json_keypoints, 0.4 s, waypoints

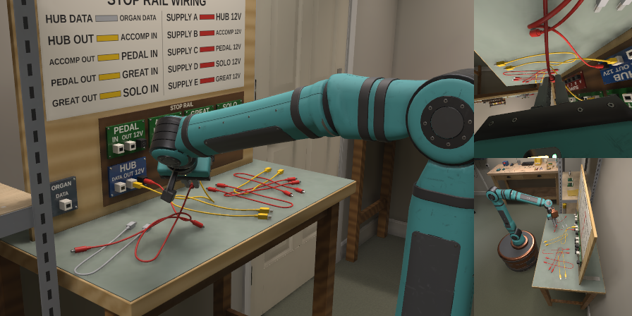R 633 -216 971, 31 -71 -64, 91 41 -1, 10. Base. Camera -80 788 1374, 49 -83 -27, -86 -51 1
{"arm": {"points": [595.3, -131.1, 1047.5, 618.8, -222.0, 971.3, 646.3, -209.8, 971.1]}, "base": [0.0, 0.0, 0.000]}

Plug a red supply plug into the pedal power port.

{"arm": {"points": [611.7, -181.6, 1094.9, 680.6, -245.7, 1019.8, 692.5, -229.6, 1019.7]}, "base": [0.1, 0.0, 0.000]}
